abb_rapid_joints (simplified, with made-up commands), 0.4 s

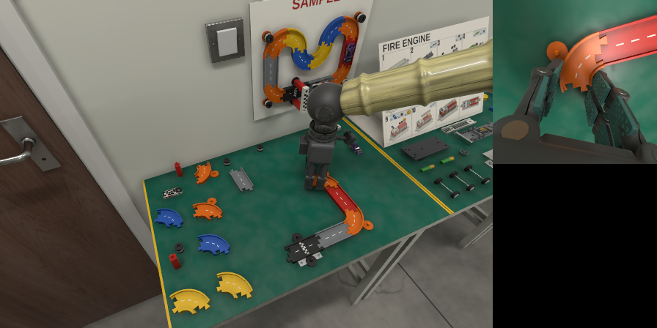R joints 127 32 49 108 -63 -65 -12, 703 -114 26, -1 -1 -100, -94 33 1, 41. Torso joints 449. Base. Camera 260 127 583, 69 -9 -72, -18 -98 -5
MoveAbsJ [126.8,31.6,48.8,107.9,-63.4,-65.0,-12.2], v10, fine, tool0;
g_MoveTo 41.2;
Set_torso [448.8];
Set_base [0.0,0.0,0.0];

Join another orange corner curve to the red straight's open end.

MoveAbsJ [126.7,31.6,48.5,108.1,-63.6,-64.7,-12.1], v10, fine, tool0;
g_MoveTo 36.8;
